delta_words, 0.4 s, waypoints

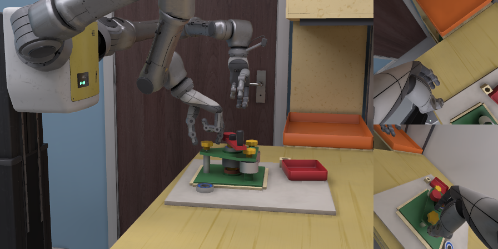R 55 295 1398, 2 100 0, 100 -2 6, 29, tips 13 20 134, 17 82 136, 7 47 80, -11 43 71. L 178 222 1681, -13 70 -70, -13 -71 -69, 34, tips 15 -26 134, 26 -76 136, 7 -75 135, -11 -43 72. Base. Camera 411, 0 18 98, 100 0 0

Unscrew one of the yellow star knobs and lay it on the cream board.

R right 2 down 3 ccw 1 close 8t501506500i500494500m500500499r500500500 L right 0 tipaway 0 open 1t500500500i500501501m501500500r499500500 B500500500
